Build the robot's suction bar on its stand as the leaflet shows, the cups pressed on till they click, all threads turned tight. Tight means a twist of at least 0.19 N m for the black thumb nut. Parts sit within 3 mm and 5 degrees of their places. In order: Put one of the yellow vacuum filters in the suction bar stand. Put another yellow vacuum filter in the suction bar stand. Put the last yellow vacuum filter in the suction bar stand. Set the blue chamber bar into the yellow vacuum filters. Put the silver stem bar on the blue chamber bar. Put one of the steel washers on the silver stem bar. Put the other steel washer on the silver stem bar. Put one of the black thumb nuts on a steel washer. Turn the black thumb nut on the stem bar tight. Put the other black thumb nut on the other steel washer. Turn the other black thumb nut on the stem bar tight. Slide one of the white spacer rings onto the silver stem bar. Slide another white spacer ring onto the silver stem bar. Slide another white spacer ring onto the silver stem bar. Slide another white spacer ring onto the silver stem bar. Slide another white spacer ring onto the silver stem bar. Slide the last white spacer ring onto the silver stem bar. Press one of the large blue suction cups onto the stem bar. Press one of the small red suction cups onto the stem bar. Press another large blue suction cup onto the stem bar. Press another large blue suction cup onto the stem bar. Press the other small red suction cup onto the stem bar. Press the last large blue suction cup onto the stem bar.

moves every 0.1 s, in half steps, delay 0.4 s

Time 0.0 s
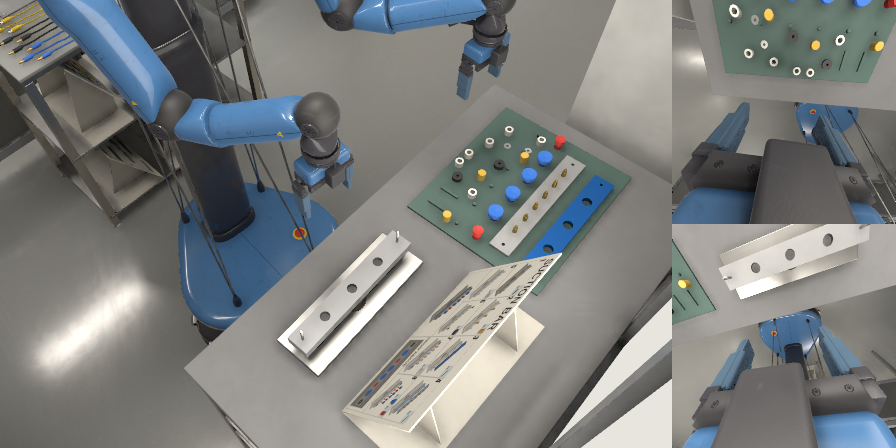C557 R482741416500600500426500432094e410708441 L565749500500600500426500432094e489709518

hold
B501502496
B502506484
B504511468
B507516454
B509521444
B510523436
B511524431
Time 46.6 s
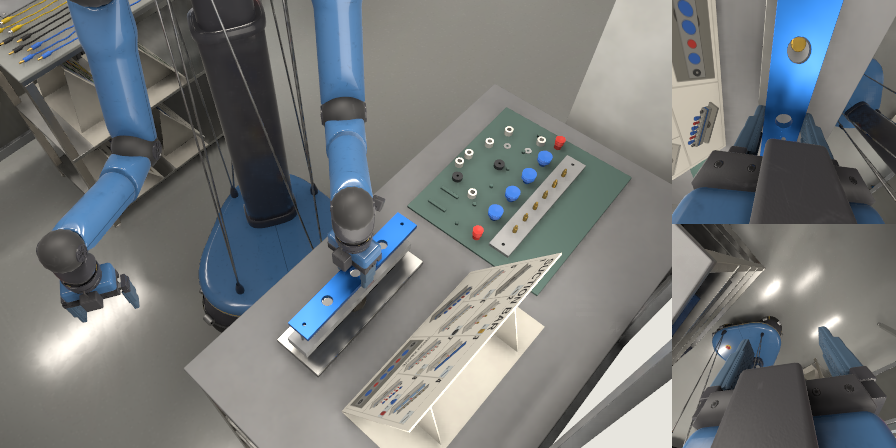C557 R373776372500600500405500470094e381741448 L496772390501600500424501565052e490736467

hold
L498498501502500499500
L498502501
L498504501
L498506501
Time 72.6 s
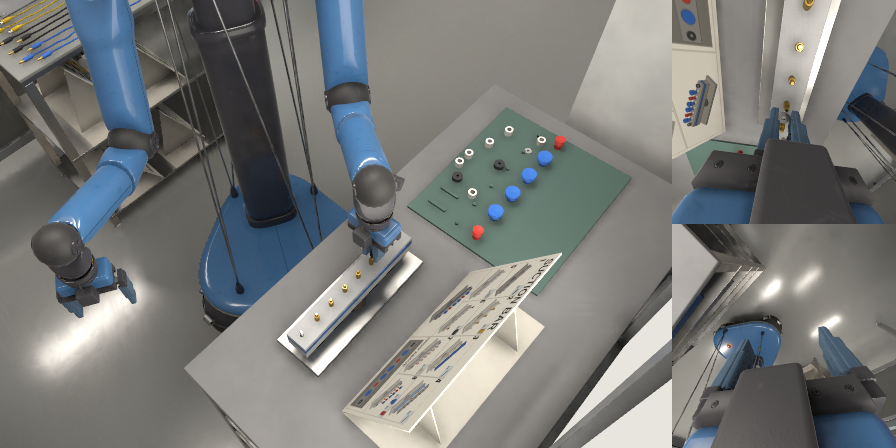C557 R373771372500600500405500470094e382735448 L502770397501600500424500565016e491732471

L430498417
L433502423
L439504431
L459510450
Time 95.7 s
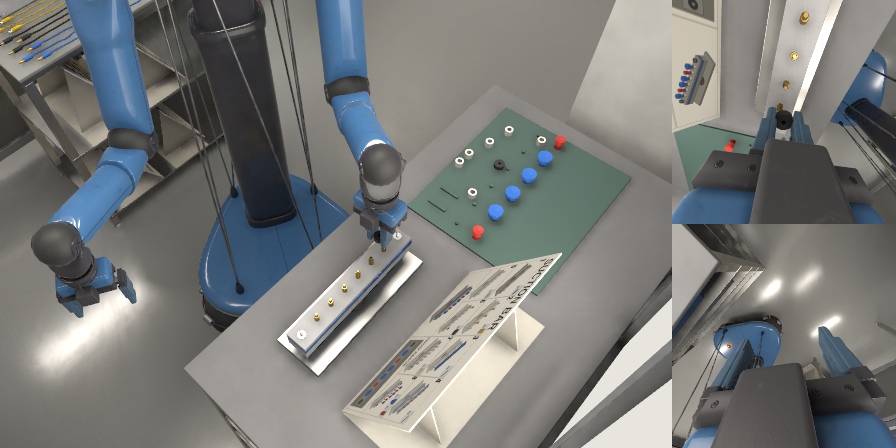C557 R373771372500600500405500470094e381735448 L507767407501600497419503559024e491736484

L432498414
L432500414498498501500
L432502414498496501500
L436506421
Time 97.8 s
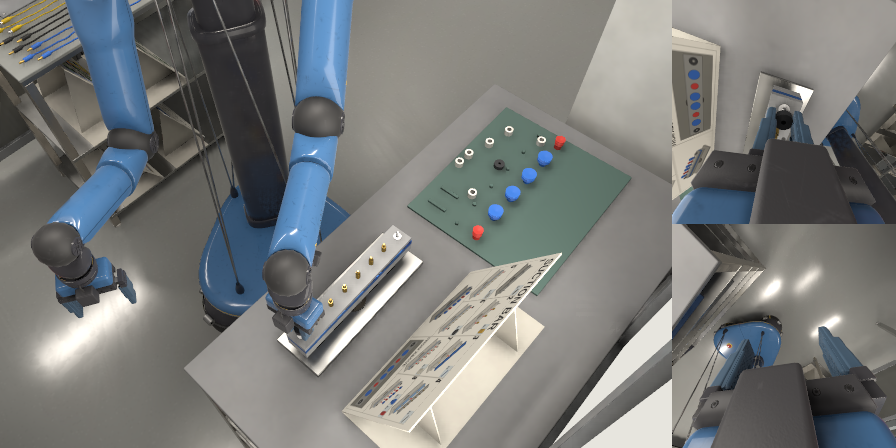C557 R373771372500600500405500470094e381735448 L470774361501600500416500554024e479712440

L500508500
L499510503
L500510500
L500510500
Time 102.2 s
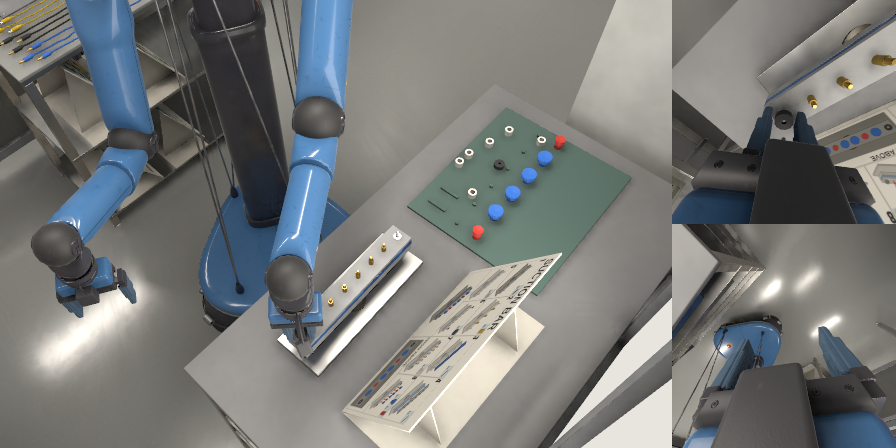C557 R373771372500600500405500470094e381735448 L470777361500600500600500507033e479712440

L500500500500434500500
L500500500500410500500
L500500500500400500500
L501498502499398498500
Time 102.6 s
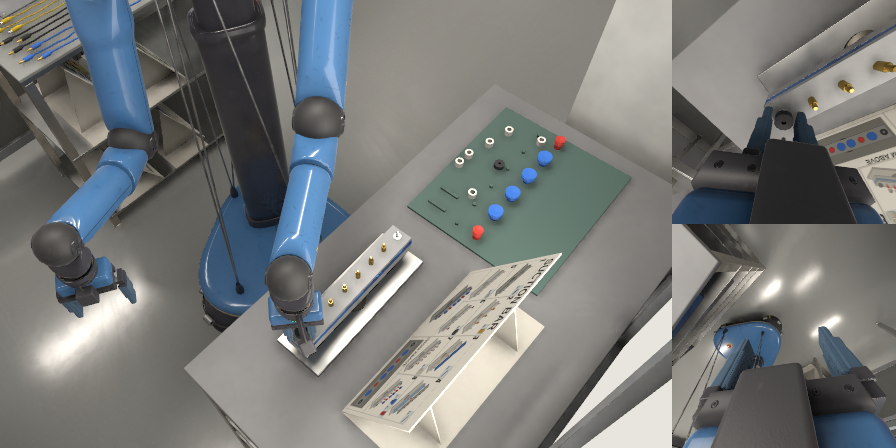C557 R373771372500600500405500470094e381735448 L470777361500600500598500522033e479712440

L501498502499396498500
L500500500500396500500
L500500500500396500500
L500500500500396500500
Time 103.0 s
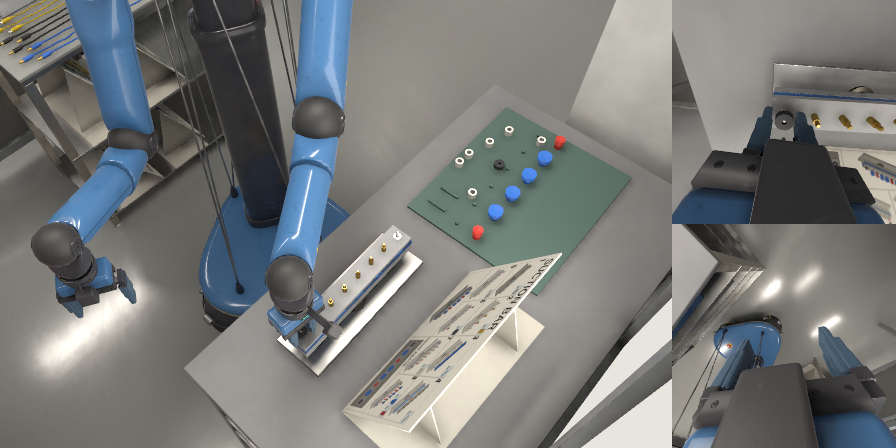C557 R373771372500600500405500470094e381735448 L470778361500600500567500575033e480712440

L500500500500396500500
L500498500500398500500
L500498500500398500500
L500500500500396500500
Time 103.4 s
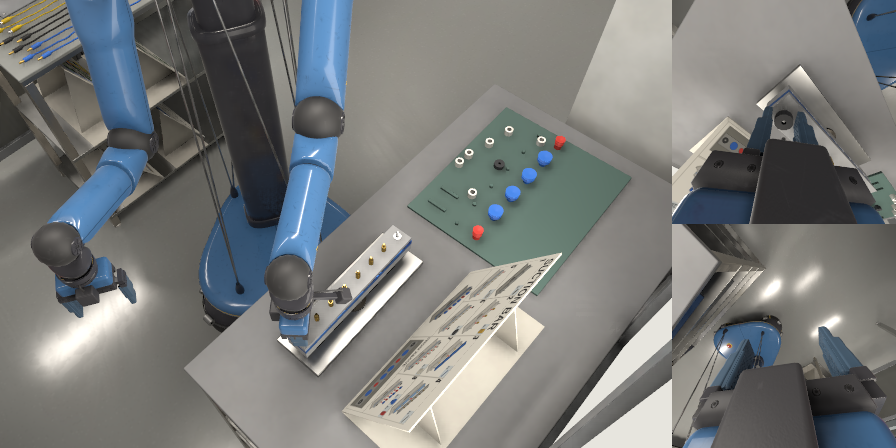C557 R373771372500600500405500470094e381735448 L470778361500600500484500599033e479712440

L500500500500396500500
L499498503500398500500
L499500503500398500500
L500500500500396500500
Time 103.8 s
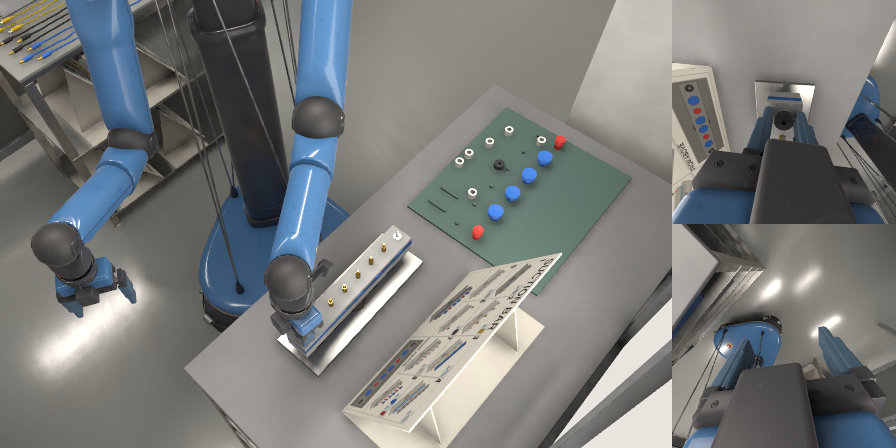C557 R373771372500600500405500470094e381735448 L470777361500600500419500559033e479712440

L500498500500396500500
L500498500500396500500
L500500500500396500500
L500500500500396500500
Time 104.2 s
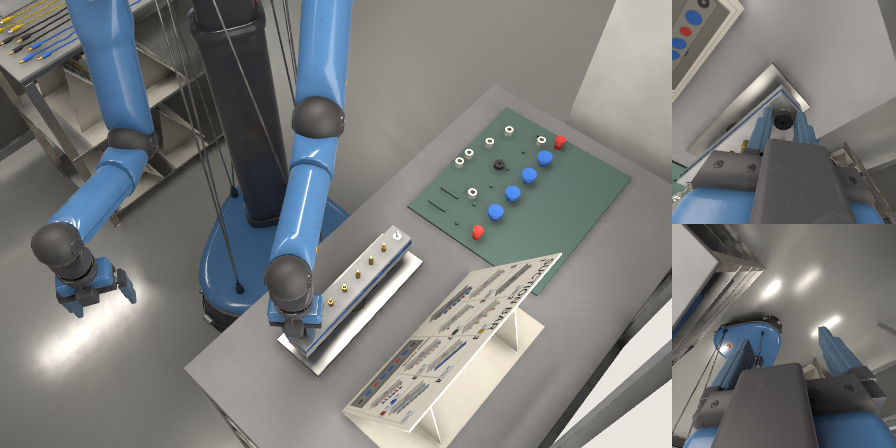C557 R373771372500600500405500470094e381735448 L470778361500600500400500494033e479712440

L501500502500398500500
L500500500500398500500
L500500500500396500500
L500498500500396500500
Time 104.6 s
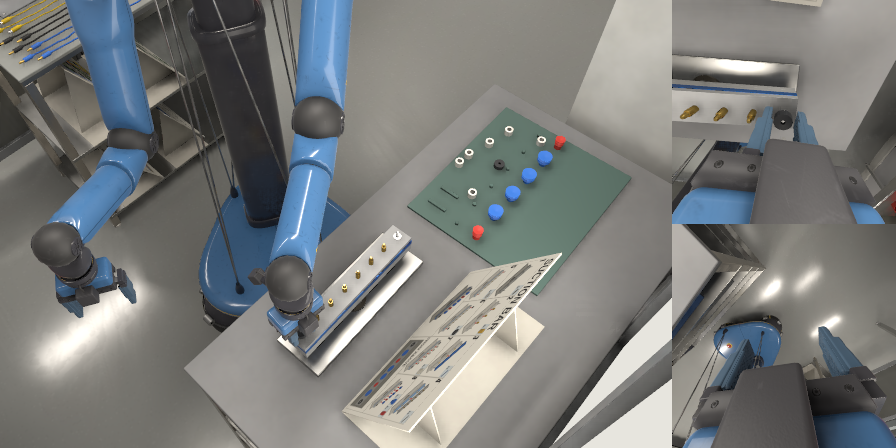C557 R373771372500600500405500470094e381735448 L470777361500600501434500425033e479712440

L501500502500396500500
L500500500499396498500
L500500500499398498500
L498498501500400500500
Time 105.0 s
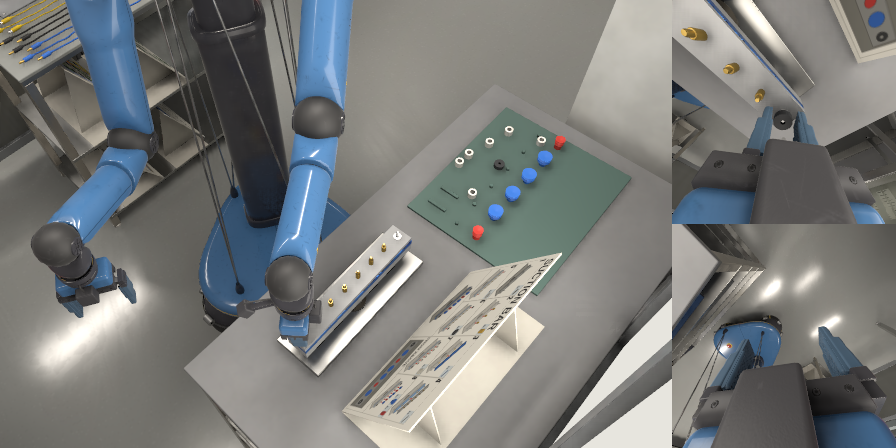C557 R373771372500600500405500470094e381735448 L470777361500600501516501401033e480711439

L500500500500414500500
L500500500500436500500
L500498500500464500500
hold
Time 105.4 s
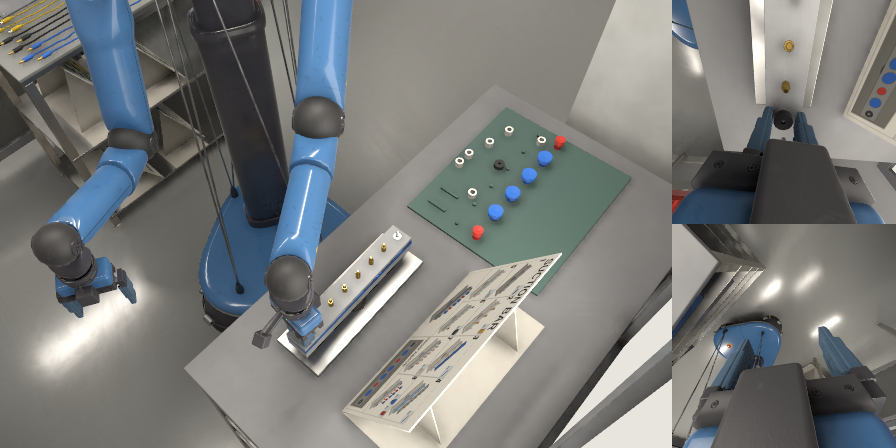C557 R373771372500600500405500470094e381735448 L470778361500600500575500434033e479712440

L500500500500498500500
L500500500500500500488
hold
hold
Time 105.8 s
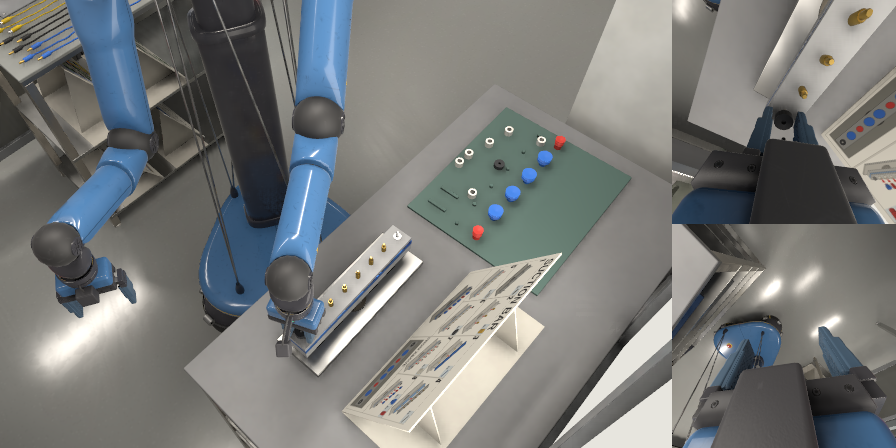C557 R373771372500600500405500470094e381735448 L470777361500600500595500468033e479712440

hold
hold
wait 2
L501500502500518500495
L501500502500540500500
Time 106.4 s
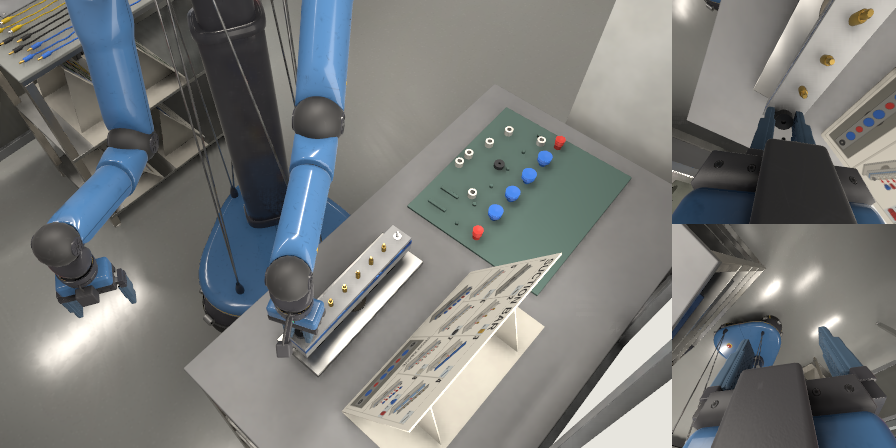C557 R373771372500600500405500470094e381735448 L470777361500600500595500468026e479711439

L501500502500566500500
L501500502500590500500
L501500502500600500500
L501500502500602500500
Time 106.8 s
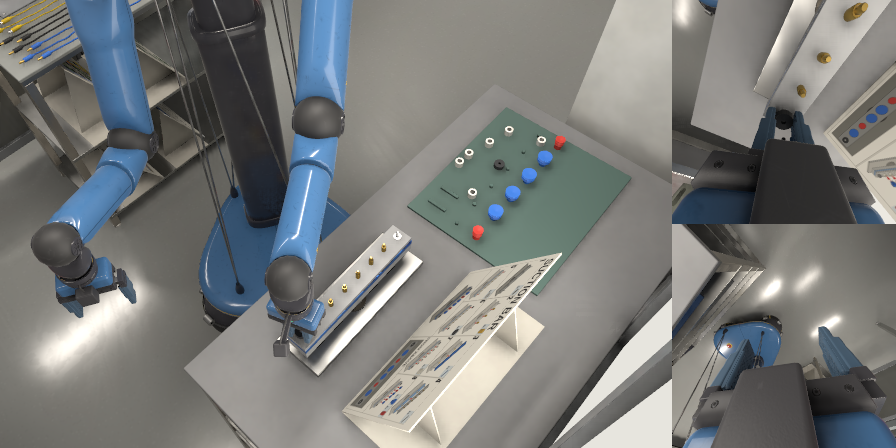C557 R373771372500600500405500470094e381735448 L470777361500600500589500455025e479712440

L501500502500604500500
L500500500500604500500
L500500500500604500500
L502500499500604500500
